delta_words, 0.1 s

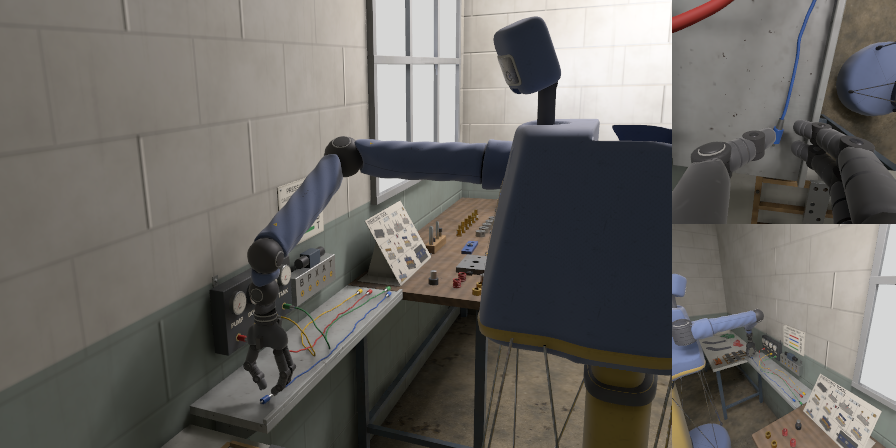R -205 790 1462, 0 100 0, 94 1 -35, 20, tips 0 -22 177, 15 21 178, -15 20 179. Base. Camera 841, -1 24 97, 100 4 0

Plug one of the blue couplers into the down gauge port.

R right 1 away 6 tipaway 0t500500500i500501500m500500500 B500500500
